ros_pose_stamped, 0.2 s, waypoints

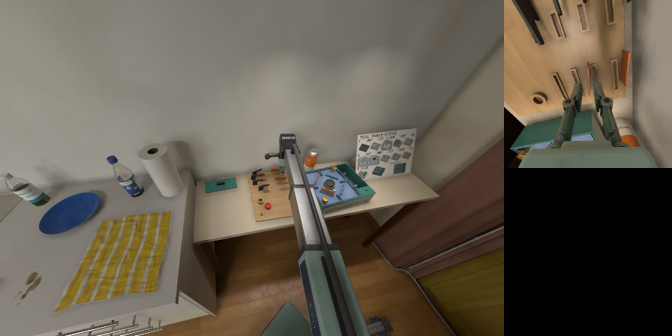R 602 621 77, 0 0 -100, 70 71 0, 20. Base. Camera 10 230 789, 48 53 -70, 74 -67 0
pose: {position: {x: 0.6020, y: 0.6209, z: 0.0774}, orientation: {x: -0.378, y: -0.926, z: 0.002, w: 0.001}}
gripper: {position: 0.0200}
base: {forward: 0.0000, left: 0.0000, turn_left: 0.000}

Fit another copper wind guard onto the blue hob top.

pose: {position: {x: 0.6024, y: 0.6207, z: 0.0489}, orientation: {x: -0.382, y: -0.924, z: 0.002, w: 0.001}}
base: {forward: -0.0002, left: 0.0001, turn_left: 0.000}
